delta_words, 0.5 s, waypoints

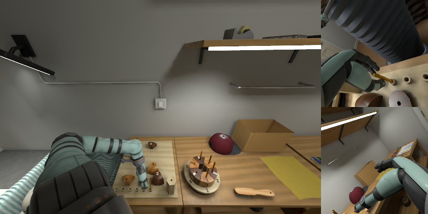R 420 462 -69, -25 2 97, 97 -6 25, 81, tips 13 -10 103, 18 89 104, 3 90 105. L -108 649 314, 0 100 0, -50 0 87, 22, tips 12 -22 104, 18 -57 105, 4 -56 105. Base. Head 46 28. Camera 1538, -1 48 88, 100 1 0

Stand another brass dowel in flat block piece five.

R right 0 tipaway 0t500500500i500500500 L left 1 down 1 near 1 tipaway 0 close 10t500496500i500507500m500507500 B500500500 E500500
